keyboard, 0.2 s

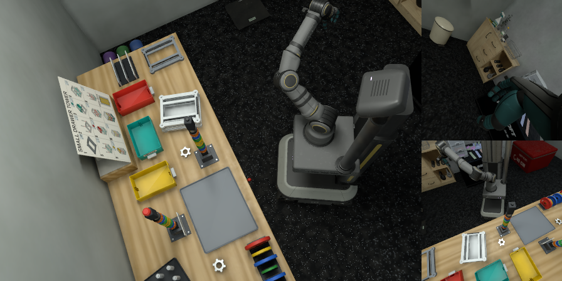R 349 1279 1068, 6 100 -6, 71 0 70, 42, tips 12 12 104, 18 67 105, 3 67 105. Base. Camera 2268, -15 92 37, 99 16 0

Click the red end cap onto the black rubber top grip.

> f17
